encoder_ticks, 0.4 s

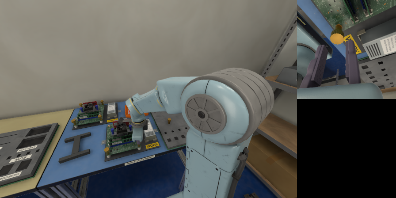R joints 0 5 18 123 -18 61 109, 395 103 71, 0 0 -100, 96 -28 0, 31. Torso joints 386. Camera 26 160 526, 82 -23 -53, -28 -96 0
2050,2101,2257,3448,1839,2746,3289,31,386

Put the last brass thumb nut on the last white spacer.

2118,2097,2234,3404,1827,2804,2824,31,386
